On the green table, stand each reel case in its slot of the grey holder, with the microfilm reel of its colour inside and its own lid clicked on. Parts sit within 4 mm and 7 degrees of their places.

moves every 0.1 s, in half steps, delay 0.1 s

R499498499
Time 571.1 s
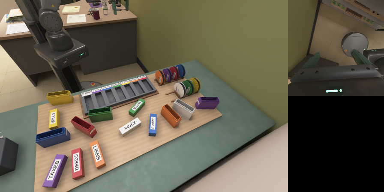C548 R464578516500600500440500420110e386476491

B502502497
B508508489
B517516478
B526524468
B533531459
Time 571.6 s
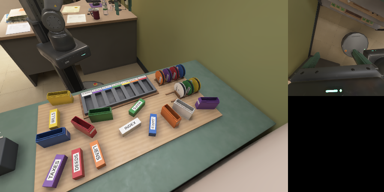C548 R472577511500600500437500423110e391476490

B539536451
B543539446
B546541442
B548542440
B548542440
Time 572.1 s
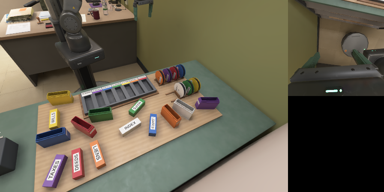C548 R506578487500600500423500437110e421476483

B546541442
B542538447
B537533453
B531528461
B523522470
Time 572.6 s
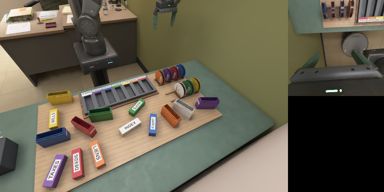C548 R535578456500600500411500454110e451476469

B515514480
B507506491
hold
hold
hold
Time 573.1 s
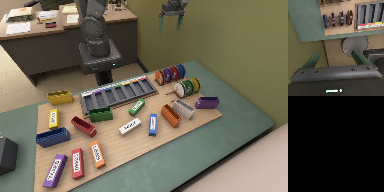C548 R540577447500600500409500458110e459476463

hold
hold
hold
R496500499500500500460
R485504482500496500460
R467510459500490500460
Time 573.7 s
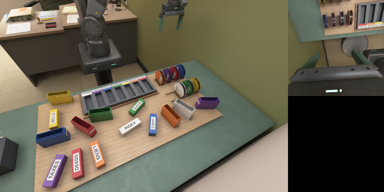C548 R540578447500600500409500458110e459476463

R449514438500488500500
R439520424500488500460
R435522418500488500460
R433522418500488500474
R433522418498488499500
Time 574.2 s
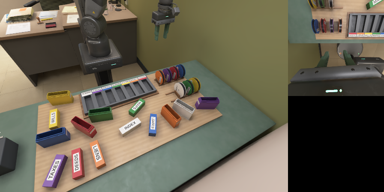C548 R525583428500600501415500448043e454475459

R433522418498488499500
R433522418499488502500
R434522416499488502500
R434522416498488499500
R433522418498488499500
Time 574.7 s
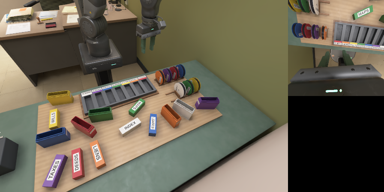C548 R507589406500600501421501438043e450475453

R433522418497488501500
R436522417499488502500
R436522417499490502500
R433522418497490501500
R433522418498488499500
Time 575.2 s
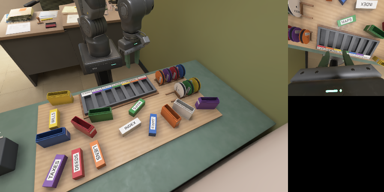C548 R489596383500600501428500430043e451476443

R436522417500488500500
R436524417499488502500
R434522416497488501500
R433522418497488501500
R435522418499488502500
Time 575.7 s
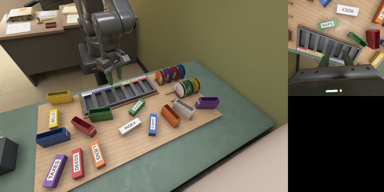C548 R471602360500600500437501422043e451480427

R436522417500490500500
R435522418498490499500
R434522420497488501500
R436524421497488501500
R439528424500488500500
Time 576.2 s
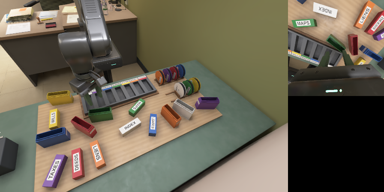C548 R453609337500600500446500416043e448488409

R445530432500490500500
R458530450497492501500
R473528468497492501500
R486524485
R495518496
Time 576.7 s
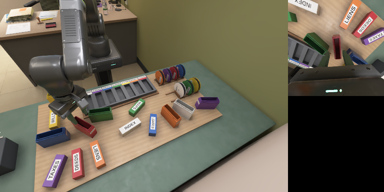C548 R441617322500600500454500411043e443498394

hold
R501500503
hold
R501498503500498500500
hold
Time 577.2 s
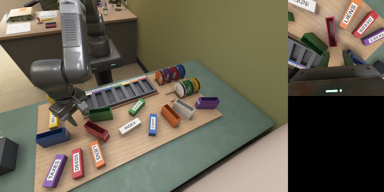C548 R441619322500600500454500411043e443499392

hold
R502498501500500500507
R516494495
R538488488
R554486485498502499500
R556486483
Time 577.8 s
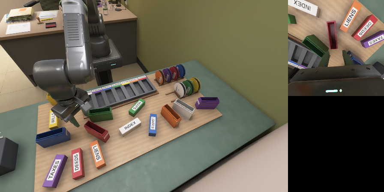C548 R445618320500600500454500411044e445500392

R548496485
R533508490
R516512495
R504510499
hold
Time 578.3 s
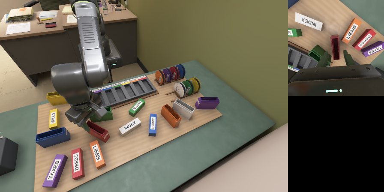C548 R456618317500600500454500411050e451503390

hold
hold
R499506502
R499524502499500502500
R499538502
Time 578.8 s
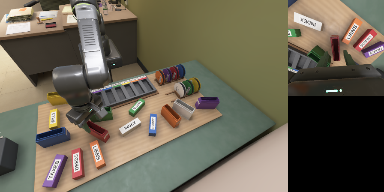C548 R456620317500600500454500411050e451503390

R501538503
R501534504500500500500
R499532502
R499526502500500500479
R499516502
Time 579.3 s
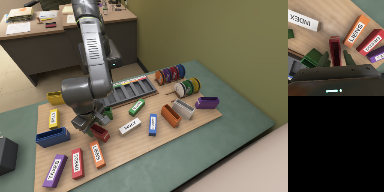C548 R456631317499600500453500411050e453508385

hold
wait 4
R499498502500500500497
hold
hold
R501488503
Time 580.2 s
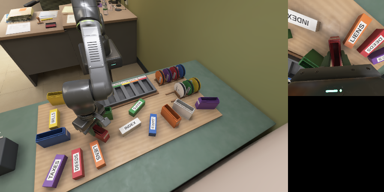C548 R456632317499600500453500411031e453509384

R501462503
R502434505500502500500
R507414511501506498500
R519410525501510498500
R532422547499514496500
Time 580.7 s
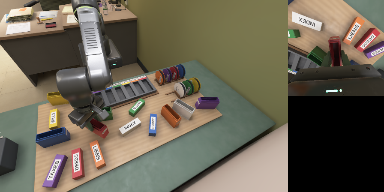C548 R457619318500600500452500412031e451503390

R546444569499516496500
R555470580501518496500
R559490586501520496500
R559504586501520496500
R559510588502518494500
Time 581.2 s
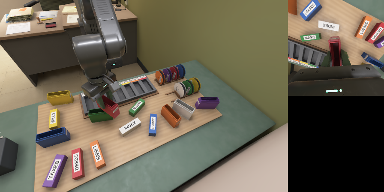C548 R470607336503600500438502421031e454490407

R559512588502516494500
R559512588501518496500
R561512587501518496500
R561514587502518494500
R559514588502518494500
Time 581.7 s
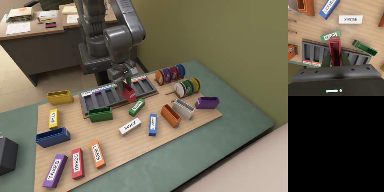C548 R486610360507600500426505433031e459485420

R557514587501516496500
R559514586501516496500
R558518583502518494500
R552520577502518494500
R541524565502516494500
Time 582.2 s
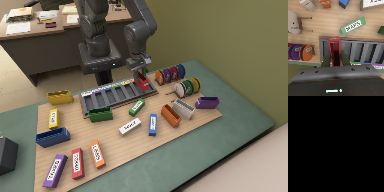C548 R503615383511599499416509447031e466483431

R531526546501514496500
R518524527501510498500
R506518513501504498500
R499512504
R498506499
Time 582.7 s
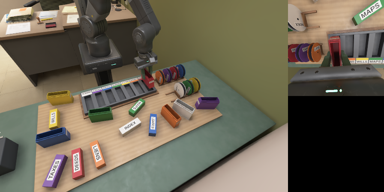C548 R511622394513599498411511456031e472485435

hold
hold
hold
R497500501
R497508501
R497514501
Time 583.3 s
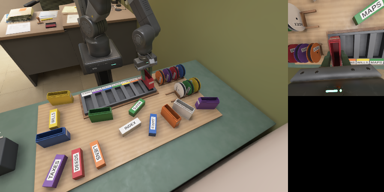C548 R511623394514599499411512456031e473486434

R495510502
R495508502499500502500
R499516502501500511500
R504524499502500518500
R507524498502500518500
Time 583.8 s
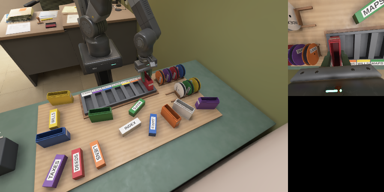C548 R511627395508600499410507456031e477488432

R505518498502500513500
R502508501500500506500
hold
R497500501
hold
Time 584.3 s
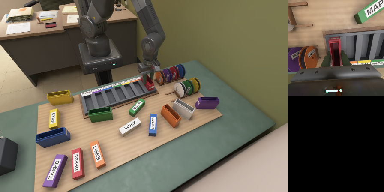C548 R512631394500600500410500456031e483492431

R497502501500500500512
hold
hold
hold
hold
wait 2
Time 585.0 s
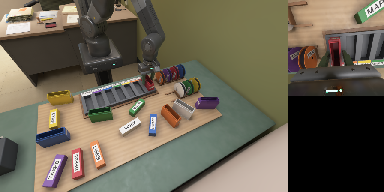C548 R512631394500600500410500456043e483492430

hold
R498488499
R498464499
R501446496
R505444485500498500500
R514452465500494500507
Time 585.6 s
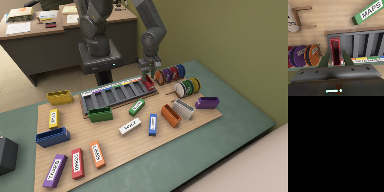C548 R512623393500600500410500456043e479489433

R530468438500492500500
R539480418500494500500
R543490411500494500500
R544494409498492499500
R542496409498494499500
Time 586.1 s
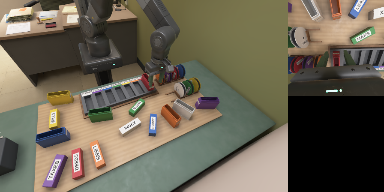C548 R522616374500600500413500450050e479492426

R542496409500494500500
R542498409501494498500
R542502413499494497500
R538506420498494499500
R532512433498494499500
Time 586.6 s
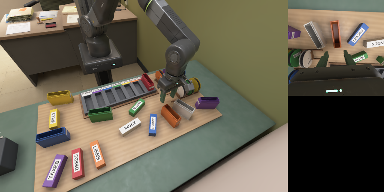C548 R534617349500600500416500445050e487504412

R521518450498494499500
R514518471
R506516489
R498510499
hold
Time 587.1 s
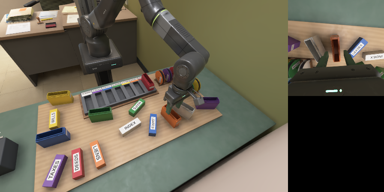C548 R539621339500600500418500443050e492515404

R497500501
hold
hold
R497504501
R497524501
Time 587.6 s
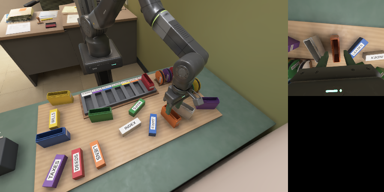C548 R539622339500600499418500443050e492515404

R497540501
R497542501502500501500
R497532501502500501479
R497516501
R497504501
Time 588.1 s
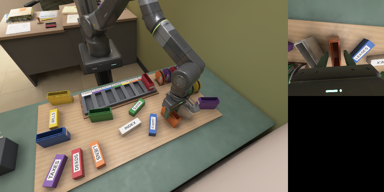C548 R539631339499600501418500443048e495520402

hold
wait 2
R499498502499500497497
hold
R497500501500500500500
hold
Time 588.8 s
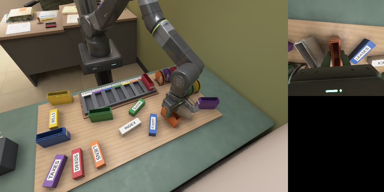C548 R539631339500600500418500443031e495520402

hold
R497490501
R497466503
R489442513499502497500
R473430531499504496500
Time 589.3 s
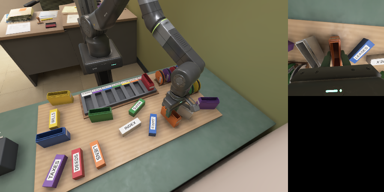C548 R539629339500600500418500443031e494518402

R458430549500506494500
R448442560500506494500
R441454568499506496500
R439462572499506496500
R439468574500506494500
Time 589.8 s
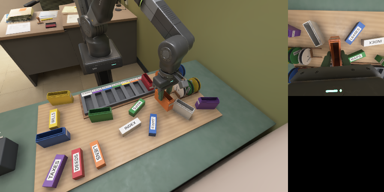C548 R527613353505600499415504447031e482499414

R436472575502504494500
R436474575501504496500
R436480575501506496500
R436492575499506496500
R439512572500506494500
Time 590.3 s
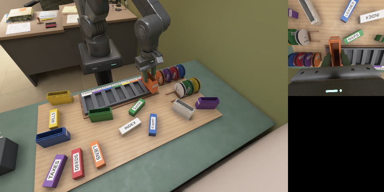C548 R510606373510599499413508451031e466484430

R447532562502506494500
R462550544501504496500
R476558526501502498500
R489552513500502500500
R494540504
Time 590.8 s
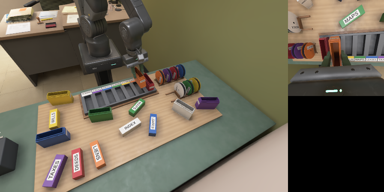C548 R498615388514599499411512455031e462481434

R497524501
R499512502
hold
hold
hold
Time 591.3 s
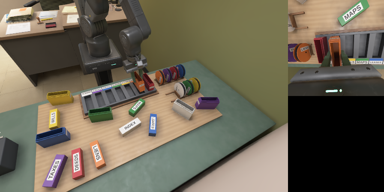C548 R498622388514599499411512456031e466484430

R498502499
R498510499
R497516501
R495510502
R494508504499502502500
